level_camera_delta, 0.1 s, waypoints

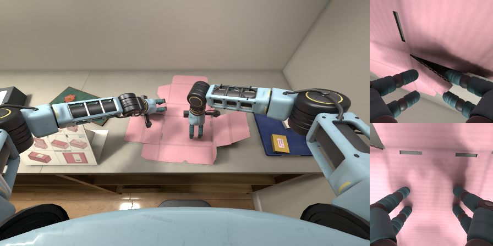R 48 588 344, 0 100 0, -1 0 -100, 69, tips 19 -42 131, 19 43 131, -19 46 131, -19 -43 131. L -138 590 458, 28 79 54, -94 34 -1, 35, tips 18 26 110, 19 -25 110, -19 -25 109, -19 25 109. Base. Head 0 58. Camera 605, 0 85 53, 100 0 0

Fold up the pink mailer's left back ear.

R502512500500500500503t500497500i500501500m500498500r500499500 L500501508489481497500t501501501i500501500m500501500r500497499 B500500500 E502498
